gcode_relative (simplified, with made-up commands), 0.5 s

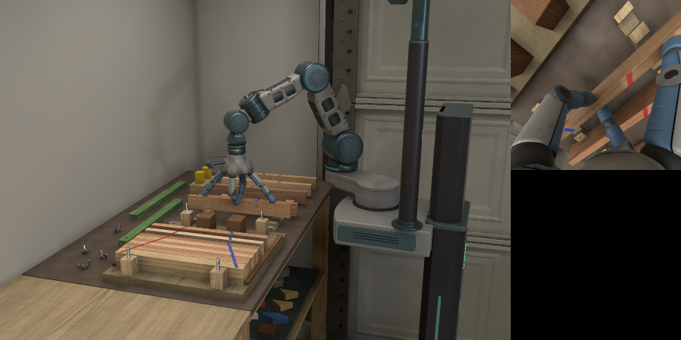R 490 152 79, 0 0 -100, 7 -100 0, 9, tips 0 -14 156, 119 0 142, 0 14 157, -119 0 143. Base. Camera -253 1741 679, 38 -88 -27, -92 -39 -1

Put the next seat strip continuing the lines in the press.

G91 G1 X-3.0 Y42.8 Z83.2 A-0.1 B-0.6 C0.0 S0.0
